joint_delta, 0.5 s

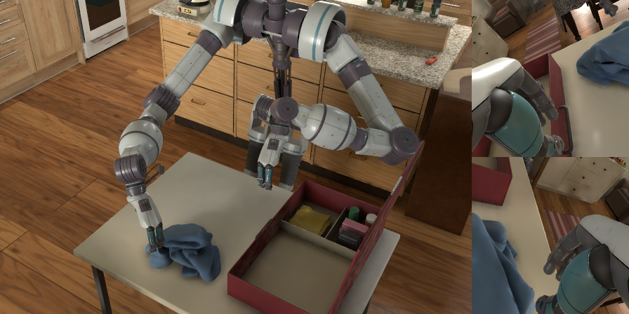R joints 66 12 -45 58 60 -64 -29, 867 13 121, -1 0 -100, 57 82 0, 34, tips 22 31 154, 30 85 155, 5 86 155. L joints 34 52 -33 139 27 -101 66, 508 234 221, -1 0 -100, -97 -26 1, 25, tips 21 -35 153, 30 -80 155, 6 -81 155. Torso joints 552. Base. Camera 1746 852 1360, -68 -41 -60, -52 85 1

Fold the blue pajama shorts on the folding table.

R504485502458521507442493t500504499i500497500m500498500 L500500500500500500500501t500501500i500499500m500499500 B500500500
